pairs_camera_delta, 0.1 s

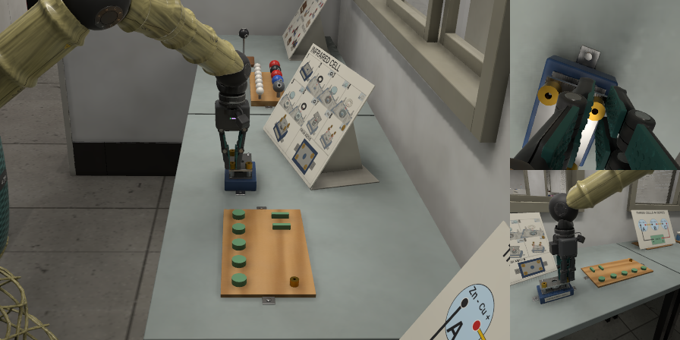R -56 -28 1565, -1 90 43, -100 3 -8, 13. Camera 728, 2 -90 -43

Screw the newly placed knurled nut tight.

position x=+0 y=+0 z=+0 rotation rx=+0.2 ry=+0.0 rz=+0.0 grip=-13
